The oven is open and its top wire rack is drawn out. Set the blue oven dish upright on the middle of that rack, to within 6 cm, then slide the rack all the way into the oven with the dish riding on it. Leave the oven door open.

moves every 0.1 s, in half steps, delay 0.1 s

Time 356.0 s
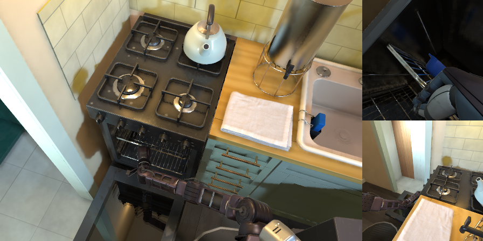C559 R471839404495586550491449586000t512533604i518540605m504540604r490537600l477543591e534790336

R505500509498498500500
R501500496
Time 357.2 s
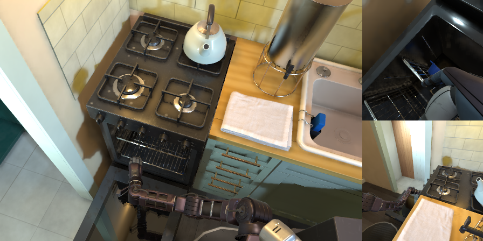C559 R463833378494587549490451587079t512493604i518584606m503585605r490586602l477584588e535797322

R500500498
Rt500501500
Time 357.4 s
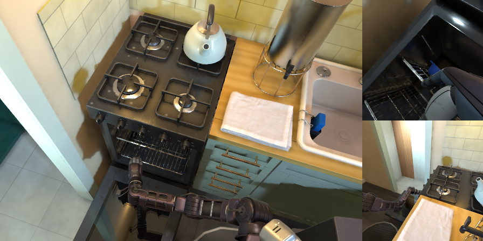C559 R463833378494587549490451587079t512493604i518583606m503586605r490586602l476586587e535797322

hold
hold
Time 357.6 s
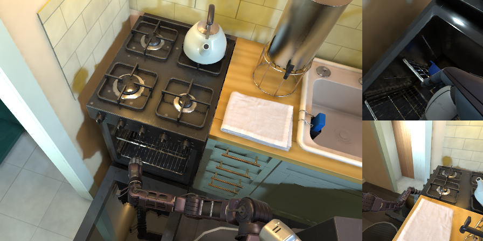C559 R463833378494587549490451587078t513493604i518582606m503586605r490586602l476586587e535797322

hold
hold
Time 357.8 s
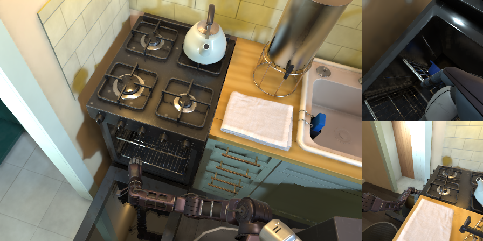C559 R463833378494587549490451587078t513494604i518582606m503586605r490586602l476586587e534797322

hold
hold
